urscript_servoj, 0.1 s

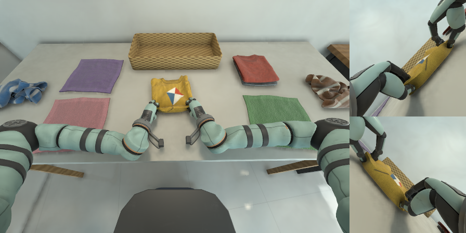R joints 64 51 -82 124 -1 -85 122, 520 -61 17, 62 19 -76, 73 23 65, 2, tips 16 34 103, 18 49 105, 5 47 104. L joints 64 50 -84 127 3 -97 128, 506 78 17, 64 -12 -76, -74 15 -65, 1, tips 14 -35 102, 18 -49 105, 3 -49 105. Torso joints 153. Base. Head 0 45. Camera 198 0 468, 52 0 -86, 0 -100 0
servoj([1.1215, 0.8889, -1.4310, 2.1685, -0.0195, -1.4779, 2.1291]) # right
rq_move(250) # right
set_thumb([0.016, 0.034, 0.103]) # right
set_index([0.018, 0.049, 0.105]) # right
set_middle([0.005, 0.047, 0.104]) # right
servoj([1.1086, 0.8797, -1.4574, 2.2233, 0.0567, -1.7011, 2.2316]) # left
rq_move(251) # left
set_thumb([0.014, -0.035, 0.102]) # left
set_index([0.018, -0.049, 0.105]) # left
set_middle([0.003, -0.049, 0.105]) # left
set_torso([0.153])
set_base([0.000, 0.000, 0.0000])
set_head([-0.0009, 0.7799])

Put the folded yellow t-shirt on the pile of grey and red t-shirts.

servoj([1.1258, 0.8911, -1.4262, 2.1701, -0.0096, -1.4756, 2.1244]) # right
rq_move(255) # right
set_thumb([0.021, 0.074, 0.072]) # right
set_index([0.016, 0.016, 0.085]) # right
set_middle([0.004, 0.031, 0.095]) # right
servoj([1.1131, 0.8826, -1.4499, 2.2275, 0.0681, -1.7003, 2.2250]) # left
rq_move(255) # left
set_thumb([0.020, -0.074, 0.073]) # left
set_index([0.015, -0.017, 0.085]) # left
set_middle([0.004, -0.031, 0.095]) # left
set_head([0.0009, 0.7791])
